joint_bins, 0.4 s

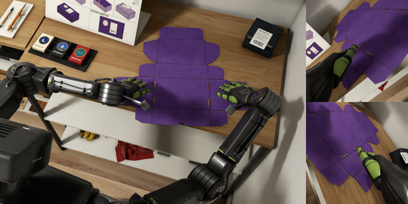R joints 49 30 4 65 44 -98 -48, 576 -399 50, -7 -5 -100, 78 62 -8, 26, tips 56 104 75, 26 140 101, 5 149 107, -18 145 97, -40 123 85. L joints 72 9 -80 100 42 -97 82, 460 -58 51, -9 0 -100, -100 1 9, 27, tips 56 -104 74, 27 -141 101, 5 -151 105, -18 -145 98, -39 -120 89. Torso joints 364. Base. Camera -35 -328 1068, 46 17 -87, 37 -93 1

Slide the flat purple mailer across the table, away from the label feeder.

116 125 129 117 127 148 117 71 129 128 127 128 128 128 128 128 128 128 128 128 128 128 128 114 129 116 120 114 143 130 72 128 128 128 128 128 128 128 128 128 128 128 128 128 128 128 127 128 128 128
